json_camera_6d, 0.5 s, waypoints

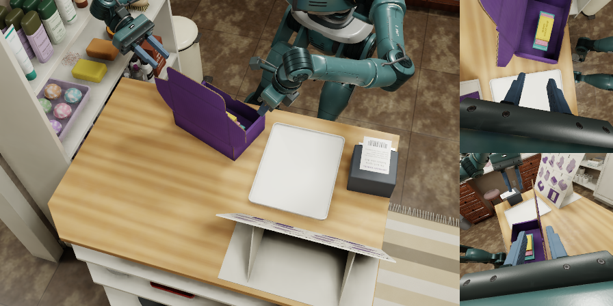R -190 -254 1364, 73 69 -1, -62 65 -44, 35. L 98 -123 1317, -26 35 90, 62 -65 43, 39. Base. Camera 2051, -4 -58 -82
{"right": {"position": [-0.190, -0.254, 1.364], "rotation": [0.299, -0.326, -0.897, -0.620, 0.648, -0.442], "gripper": 0.035}, "left": {"position": [0.098, -0.123, 1.317], "rotation": [-0.739, -0.671, 0.055, 0.623, -0.651, 0.434], "gripper": 0.039}, "base": [0.000, 0.000, 0.000]}

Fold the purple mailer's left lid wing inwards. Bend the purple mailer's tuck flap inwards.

{"right": {"position": [-0.191, -0.254, 1.364], "rotation": [0.299, -0.325, -0.897, -0.620, 0.648, -0.442], "gripper": 0.035}, "left": {"position": [0.049, -0.076, 1.284], "rotation": [-0.751, -0.650, 0.119, 0.627, -0.644, 0.438], "gripper": 0.035}, "base": [0.000, 0.000, 0.000]}
